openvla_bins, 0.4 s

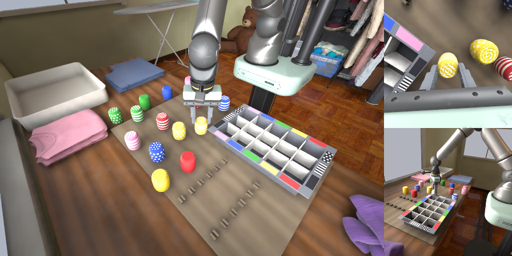R 32 -28 584, 1 73 68, -100 -1 3, 41. Camera 450, -1 -73 -69

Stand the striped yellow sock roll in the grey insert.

143 94 86 128 128 128 72
